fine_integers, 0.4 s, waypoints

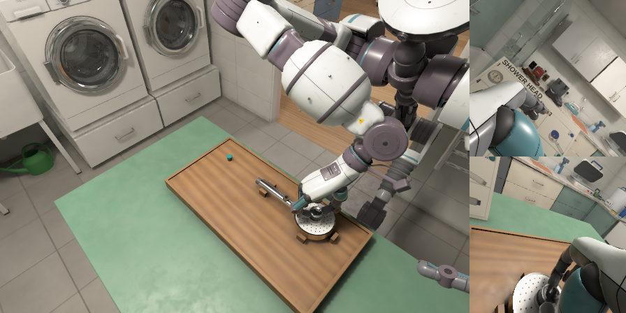R 609 45 78, 4 -1 -100, 80 -61 3, 13, tips 25 34 133, 26 80 135, 9 56 79. L 759 310 276, 49 -85 -19, -87 -49 -7, 119, tips 21 13 152, 30 -130 154, 6 -130 154. Camera 1011 208 701, -46 -52 -71, -72 70 -5
60946,4497,7837,27942,13851,450,1345,2482,3393,13344,2644,8000,13530,878,5556,7893,75907,30961,27575,17425,-10872,14945,11900,2138,1350,15194,2993,-12957,15361,577,-13007,15449

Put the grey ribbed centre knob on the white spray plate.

60544,4710,7858,30692,3373,167,0,2548,4065,13157,2714,7223,13253,880,5565,7895,75854,30982,27631,17410,-10878,14962,11900,2132,1348,15194,2993,-12955,15362,577,-13005,15450
